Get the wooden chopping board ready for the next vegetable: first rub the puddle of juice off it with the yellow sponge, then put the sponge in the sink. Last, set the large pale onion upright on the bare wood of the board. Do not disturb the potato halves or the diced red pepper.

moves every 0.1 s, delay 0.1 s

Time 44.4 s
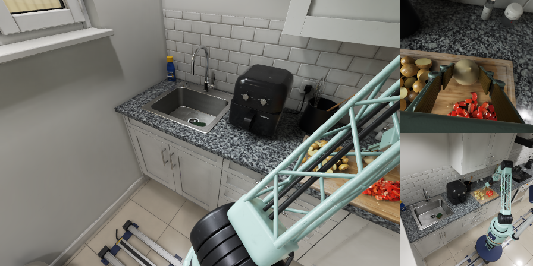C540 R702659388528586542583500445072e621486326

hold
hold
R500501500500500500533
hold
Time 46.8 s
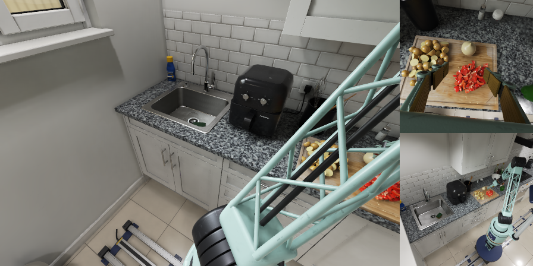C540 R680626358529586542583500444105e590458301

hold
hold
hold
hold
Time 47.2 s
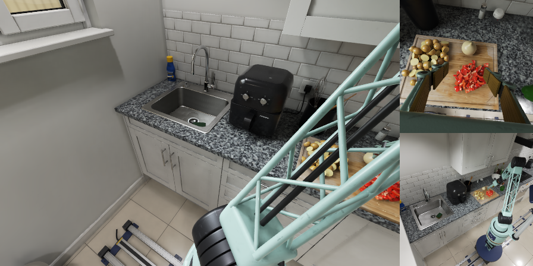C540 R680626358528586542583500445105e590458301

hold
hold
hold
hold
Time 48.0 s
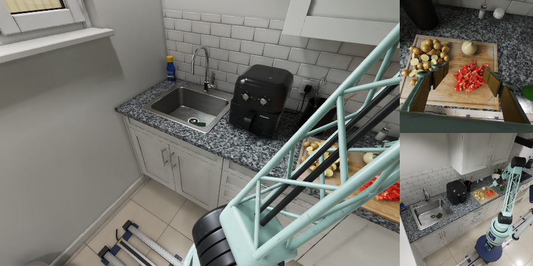C540 R680626358528586542583500445105e590458301

hold
hold
hold
hold
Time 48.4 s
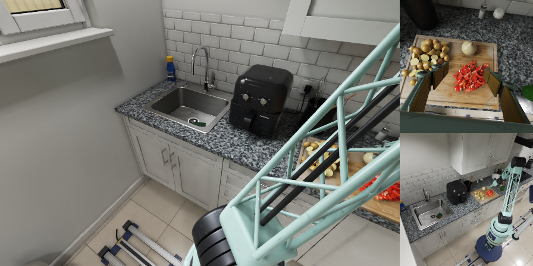C540 R680626358528586542583500445105e590458301

done
